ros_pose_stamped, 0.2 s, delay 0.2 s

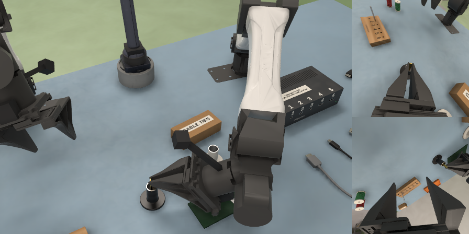R 294 -225 121, 38 21 -90, 18 94 30, 75. L 402 -63 66, -36 -75 -56, -90 44 0, 8. Camera 782 -158 594, -69 24 -69, 33 95 1
right_pose: {position: {x: 0.2945, y: -0.2247, z: 0.1212}, orientation: {x: 0.117, y: 0.968, z: 0.131, w: 0.182}}
right_gripper: {position: 0.0750}
left_pose: {position: {x: 0.4021, y: -0.0632, z: 0.0658}, orientation: {x: 0.468, y: -0.749, z: 0.250, w: 0.397}}
left_gripper: {position: 0.0079}

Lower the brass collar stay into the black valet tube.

left_pose: {position: {x: 0.4022, y: -0.0630, z: 0.0657}, orientation: {x: 0.467, y: -0.747, z: 0.253, w: 0.400}}
left_gripper: {position: 0.0229}
